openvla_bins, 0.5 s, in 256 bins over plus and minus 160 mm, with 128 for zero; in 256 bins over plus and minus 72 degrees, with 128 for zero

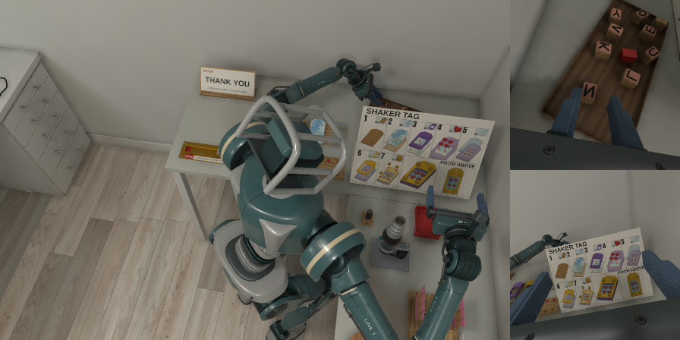R 510 64 1124, 22 -71 67, 97 15 -16, 110. L 495 -283 1760, 73 49 48, -23 83 -51, 33. Base. Camera 1434, -6 -53 -85

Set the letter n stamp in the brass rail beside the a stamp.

128 128 128 128 128 128 255 148 132 131 128 128 128 76 128 128 128
